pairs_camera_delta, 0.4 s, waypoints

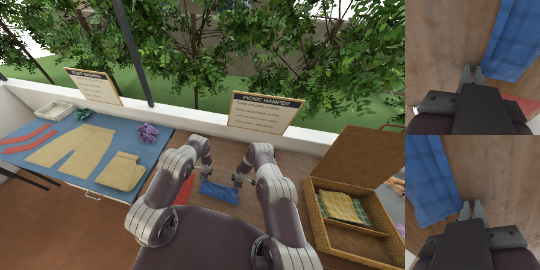R 237 350 951, 0 66 75, 28 -72 63, 13. L 20 306 990, 0 67 75, -28 72 -64, 13. Base. Head 15 48. Camera 959, 0 -67 -75

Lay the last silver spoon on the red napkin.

R: position x=+4 y=-25 z=-6 | L: position x=+4 y=-25 z=-6 rotation rx=+0.1 ry=+0.0 rz=+0.0 | base forward=+0 left=+0 turn_left=+0.0
